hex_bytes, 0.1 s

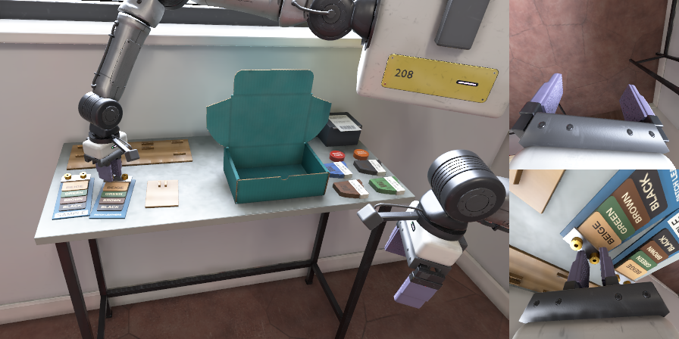R -325 557 794, 0 100 0, -43 0 -90, 20. L 271 432 403, -16 99 2, 16 0 99, 94. Base. Camera 1395, 5 54 84, 100 -8 0

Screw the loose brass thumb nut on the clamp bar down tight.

8008008008027FE7ACFFA800800800800800800000800800800
